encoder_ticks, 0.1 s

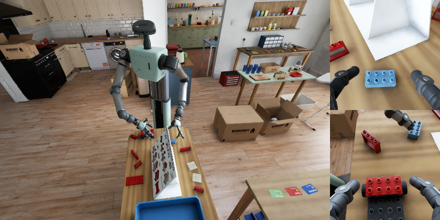R joints 39 7 -73 65 -63 0 94, 339 162 873, -40 63 -67, 83 55 2, 79, tips 0 -50 145, 23 88 139, 0 47 147, -23 88 139. L joints -51 3 17 111 -10 -4 100, 305 367 871, 83 10 -55, 9 -99 -3, 82, tips 0 51 145, 23 -100 132, 0 -49 147, -23 -98 133. Torso joints 921. Base. Camera 1146 782 1883, -69 -40 -61, -48 88 -3
2496,2123,1214,2784,1335,2052,3119,79,0,-50,145,23,88,139,0,47,147,-23,88,139,1470,2078,2241,3313,1935,2000,3183,82,0,51,145,23,-100,132,0,-49,147,-23,-98,133,921,0,0,2048

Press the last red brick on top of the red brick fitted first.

2486,2201,1244,2873,1351,2058,3167,79,0,-49,145,23,101,130,0,47,147,-23,101,130,1513,2054,2239,3270,1972,1994,3167,82,0,50,145,23,-103,128,0,-49,147,-23,-102,129,921,0,0,2048
